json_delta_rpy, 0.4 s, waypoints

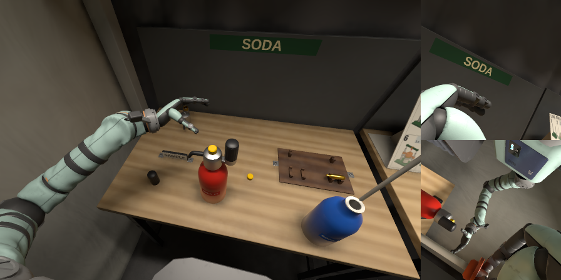R 342 -269 431, 82 48 -32, -50 86 1, 1, tips 13 29 104, 13 49 105, 5 38 53. L 475 126 308, -2 -98 -21, -98 6 -20, 81, tips 13 10 103, 18 -89 104, 3 -89 105. Base. Head 12 43. Camera 120 17 621, 65 15 -75, 21 -98 -2

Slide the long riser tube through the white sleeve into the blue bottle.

{"right": {"position": {"x": -1.1, "y": -1.3, "z": -7.5}, "rotation": {"roll": 1.2, "pitch": 0.9, "yaw": 0.0}, "grip": 0.00, "thumb": {"thumb_x": 3.0, "thumb_y": 24.6, "thumb_z": -11.1}, "index": {"index_x": 5.0, "index_y": -24.5, "index_z": -12.2}, "middle": {"middle_x": 0.0, "middle_y": 0.0, "middle_z": -0.2}}, "left": {"position": {"x": -0.1, "y": 0.0, "z": 0.1}}, "base": {"forward": 0.1, "left": -0.2, "turn_left": 0.0}, "head": {"pan": -0.2, "tilt": 0.0}}
